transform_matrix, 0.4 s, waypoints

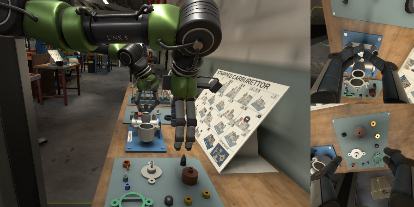R 480 -247 147, 0 0 -100, 0 -100 0, 99, tips 0 -59 145, 12 57 147, -12 57 147. L 412 72 87, -2 1 -100, 100 6 -2, 3, tips 0 11 144, 12 -9 145, -12 -9 145. Base. Camera 388 -641 331, 8 96 -28, 100 -7 6
right matrix: 1.000 0.002 0.003 0.480 0.002 -1.000 0.000 -0.247 0.003 0.000 -1.000 0.147; gripper: 0.099; thumb: 0.000 -0.059 0.145; index: 0.012 0.057 0.147; middle: -0.012 0.057 0.147
left matrix: -0.059 0.998 -0.016 0.412 0.998 0.059 0.005 0.072 0.006 -0.016 -1.000 0.087; gripper: 0.003; thumb: 0.000 0.011 0.144; index: 0.012 -0.009 0.145; middle: -0.012 -0.009 0.145
base: 0.000 0.000 0.000

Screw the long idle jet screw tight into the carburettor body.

right matrix: 1.000 0.002 0.003 0.480 0.002 -1.000 -0.001 -0.248 0.003 0.001 -1.000 0.147; index: 0.012 0.058 0.146; middle: -0.012 0.058 0.146
left matrix: 0.188 0.982 -0.001 0.412 0.982 -0.188 -0.003 0.072 -0.003 0.000 -1.000 0.089; gripper: 0.006; thumb: 0.000 0.013 0.144; index: 0.012 -0.011 0.146; middle: -0.012 -0.011 0.146
